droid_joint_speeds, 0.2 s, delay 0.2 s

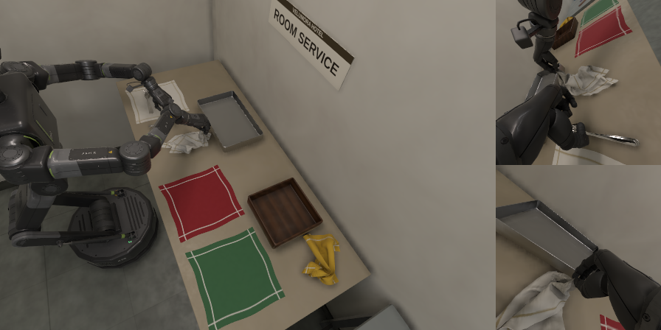R joints 83 17 -97 71 40 -57 74, 658 -50 900, 17 0 -99, 99 -1 17, 0, tips 14 48 121, 21 57 126, 3 56 125, -13 51 122, -28 53 110. L joints 56 39 -53 93 74 -67 -20, 514 132 901, 0 0 -100, -49 87 0, 20, tips 16 -23 106, 17 -72 108, 7 -43 74, -10 -40 66, -22 -39 60. Torso joints 307. Base. Camera 403 -901 1875, 31 47 -82, 89 -45 8

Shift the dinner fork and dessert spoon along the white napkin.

[-0.18, -0.08, -0.01, -0.23, -0.13, 0.17, 0.02, 1.00, 0.000, 0.000, 0.000, 0.000, 0.000, 0.000, 0.000, 0.000, 0.000, 0.000, 0.000, 0.000, 0.000, 0.000, 0.000, 0.00, 0.00, 0.00, 0.00, 0.00, 0.00, 0.00, 0.79, 0.000, 0.000, 0.000, 0.000, 0.000, 0.000, 0.000, 0.000, 0.000, 0.000, 0.000, 0.000, 0.000, 0.000, 0.000, 0.001, 0.000, 0.000, 0.00]
